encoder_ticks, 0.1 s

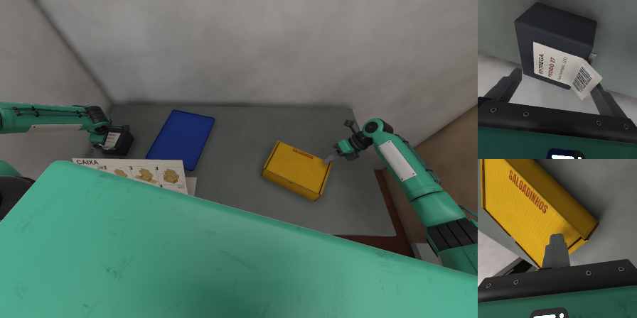R joints 39 33 -46 69 80 -87 -14, 594 -228 109, -24 47 -85, 48 -70 -53, 0. L joints 74 77 -122 83 50 -47 -41, 446 733 111, 11 48 -87, -96 -17 -22, 109. Torso joints 844. Base. Camera 119 20 818, 47 13 -87, 27 -96 0
2487,2418,1521,2835,2959,1062,1893,0,2893,2929,660,2993,2622,1517,1582,109,844,0,0,2048

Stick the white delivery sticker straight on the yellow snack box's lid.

2487,2419,1522,2836,2959,1062,1893,0,2899,2919,658,2980,2679,1485,1519,69,844,0,0,2048
